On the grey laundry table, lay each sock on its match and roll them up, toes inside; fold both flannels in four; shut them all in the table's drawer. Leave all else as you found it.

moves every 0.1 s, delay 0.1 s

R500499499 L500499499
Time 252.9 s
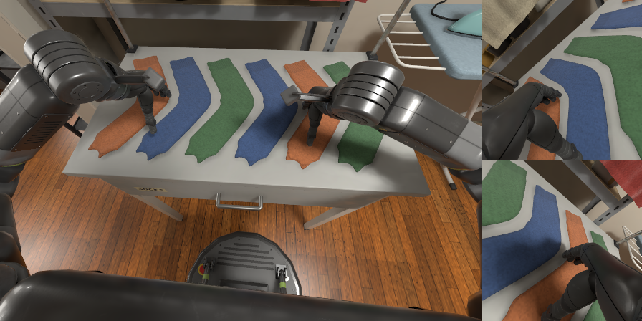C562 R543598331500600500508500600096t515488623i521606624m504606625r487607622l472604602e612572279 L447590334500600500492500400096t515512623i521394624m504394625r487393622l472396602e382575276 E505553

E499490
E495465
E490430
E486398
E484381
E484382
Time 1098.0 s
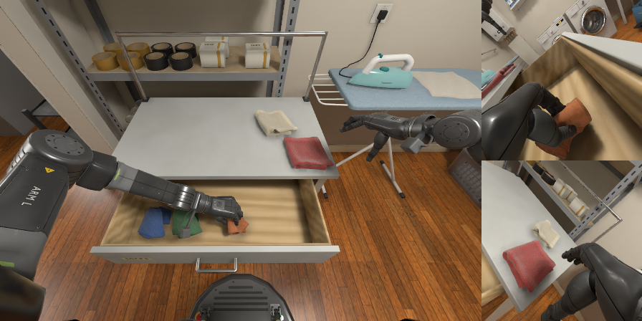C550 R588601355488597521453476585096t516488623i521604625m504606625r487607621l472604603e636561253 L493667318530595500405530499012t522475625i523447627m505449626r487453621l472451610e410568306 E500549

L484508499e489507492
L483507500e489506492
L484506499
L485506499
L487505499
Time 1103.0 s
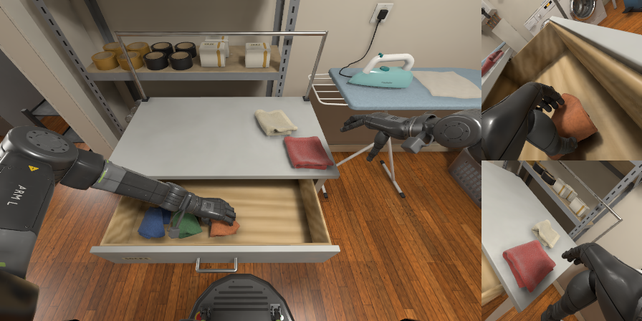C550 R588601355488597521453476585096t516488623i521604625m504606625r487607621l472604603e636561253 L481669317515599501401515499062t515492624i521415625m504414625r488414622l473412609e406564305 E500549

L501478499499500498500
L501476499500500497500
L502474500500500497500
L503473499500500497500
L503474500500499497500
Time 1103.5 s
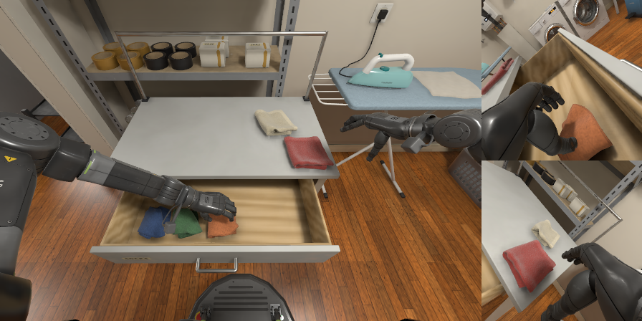C550 R588601355488597521453476585096t516488623i521604625m504606625r487607621l472604603e636561253 L482658317518598501402518499062t515492624i521415625m504414625r488414622l473412609e404556304 E500549

L504474500500498498500
L505474502500497498500
L506474504500497499500
L507475506500496499500
L508476507500496499500
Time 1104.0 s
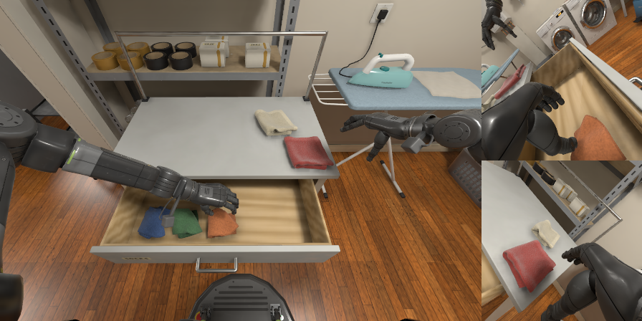C550 R588601355488597521453476585096t516488623i521604625m504606625r487607621l472604603e636561253 L485646319521598502402521495062t515492624i521415625m504414625r488414622l473412609e401548303 E500549

L509476507500496498500
L509478509500497499500
L509479509500497499500
L508481509500497499500
L508483508
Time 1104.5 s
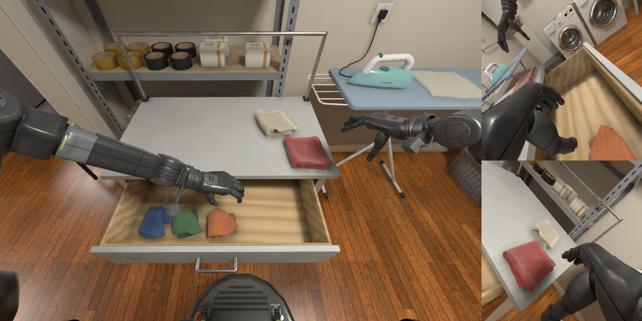C550 R588601355488597521453476585096t516488623i521604625m504606625r487607621l472604603e636561253 L489636323523597503403523489062t515492624i521415625m504414625r488414622l473412609e402541304 E500549

L507485508500498499500
L506488507
L504492504
hold
hold
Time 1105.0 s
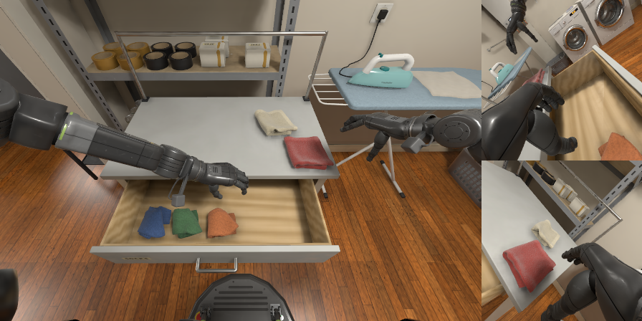C550 R588601355488597521453476585096t516488623i521604625m504606625r487607621l472604603e636561253 L493630326523597503404524487062t515492624i521415625m504414625r488414622l473412609e405536304 E500549

hold
hold
L499499499500499500500
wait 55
B500499500
B502492500
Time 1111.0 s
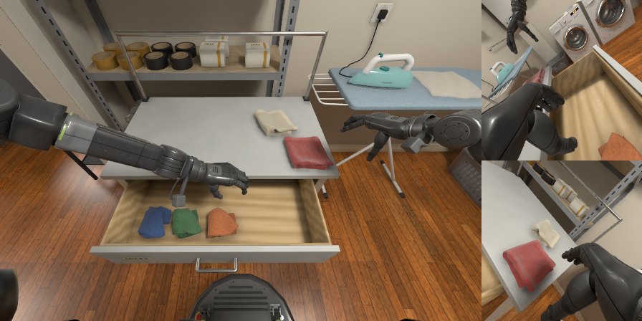C550 R588601355488597521453476585096t516488623i521604625m504606625r487607621l472604603e636561253 L493630326523597503404524486062t515492624i521415625m504414625r488414622l473412609e405536304 E500549

B504479500
B508465500
R505502501500500501500 B510454500
B511449500
B510451500
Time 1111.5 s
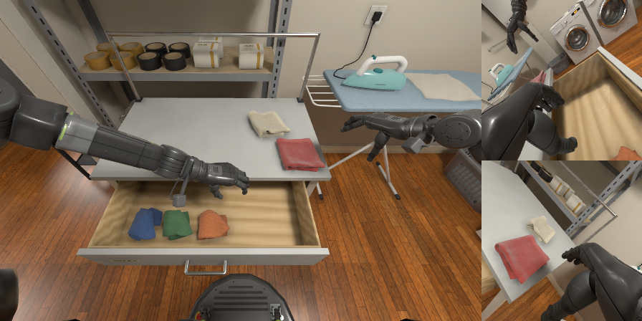C550 R589600355489597521453476585096t516488623i521604625m504606625r487607621l472604603e638561253 L494630326524597503404524486062t515492624i521415625m504414625r488414622l473412609e407536305 E500549

R498498499 B509459500
B506472500
B503487500
hold
hold
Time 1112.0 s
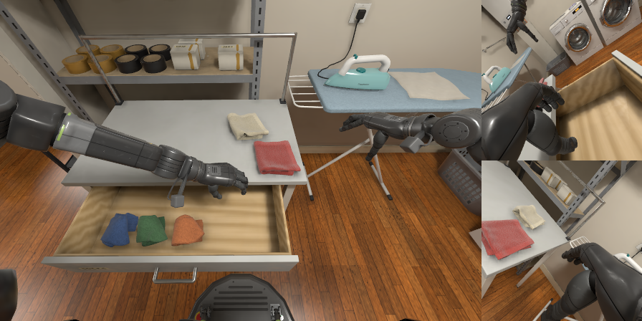C550 R587601354488597521453475585096t516488623i521604625m504606625r487607621l472604603e633561252 L491630326523597503404523486062t515492624i521415625m504414625r488414622l473412609e402536303 E500549

hold
hold
hold
hold
hold
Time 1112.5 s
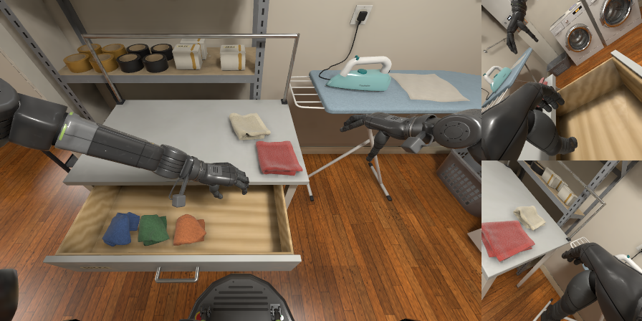C550 R588601355488597521453476585096t516488623i521604625m504606625r487607621l472604603e636561253 L493630326523597503404524486062t515492624i521415625m504414625r488414622l473412609e405536304 E500549

hold
R498498499
hold
hold
hold
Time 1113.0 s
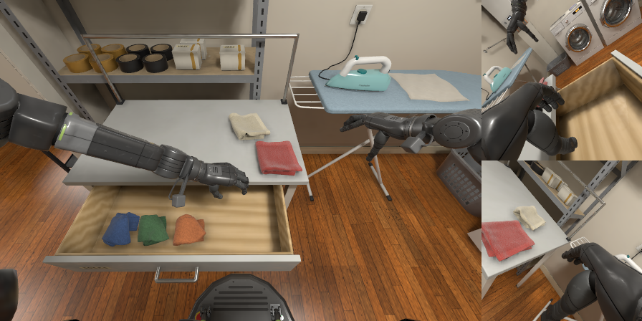C550 R588601355488597521453476585096t516488623i521604625m504606625r487607621l472604603e636561253 L493630326523597503404524486062t515492624i521415625m504414625r488414622l473412609e405536304 E500549

hold
hold
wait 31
L502495502t500495500i500506500m500505500r500505500l500506500
L504491506t500489500i500511500m500511500r500511500l500512500
L507487509500501500500t500488500i500511500m500512500r500512500l500511500
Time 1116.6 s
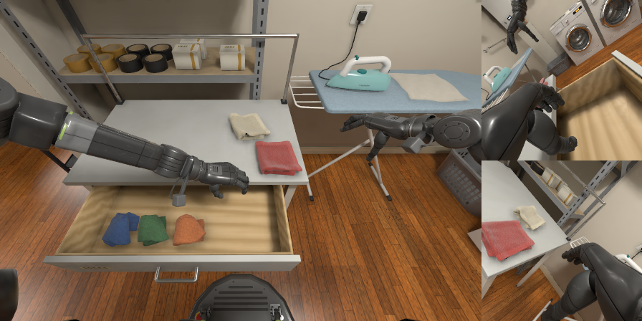C550 R588601355488597521453476585096t516488623i521604625m504606625r487607621l472604603e636561253 L493630327523597503404524486056t515489624i521418625m504417625r488417622l473416609e405536304 E500549

L507487510t500496500i500502500m500501500r500505500l500504500
L508486510500501501500t500501500i500501500m500501500r500501500l500502500
L508486512t500501500r500501500
L509485513500501501500t500494499i500504500m500504500
L510488515t500498500i500501500m500502500
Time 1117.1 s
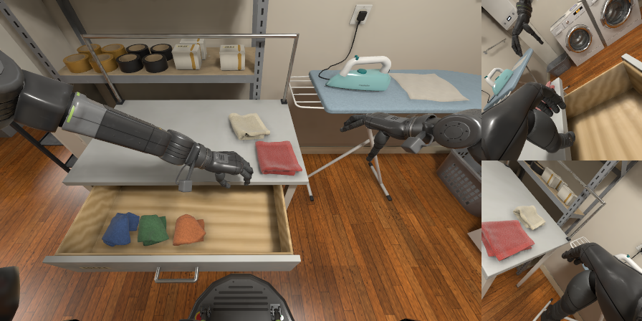C550 R588601355488597521453476585096t516488623i521604625m504606625r487607621l472604603e636561253 L497624332522597503403523487042t515482624i521425625m504425625r488426622l473425609e412529306 E500549

L511491516500501500500t500496500i500501500
L512494517500501500500t500491498i500505499m500503499
L513496520t500498500i500501500m500501500
L514498523500500501500t500503500
L516500525e523507508
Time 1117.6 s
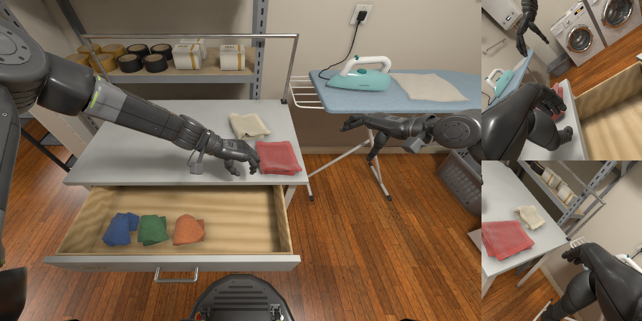C550 R588601355488597521453476585096t516488623i521604625m504606625r487607621l472604603e636561253 L503620341522598502403522489032t515475624i521429625m504428625r488426622l473425609e422524309 E500549

L517500527500500501500e523510508
L518500529e522514508
L518500530501500501500e523516508
L518501529501500501500e520519507
L517501528e520520507
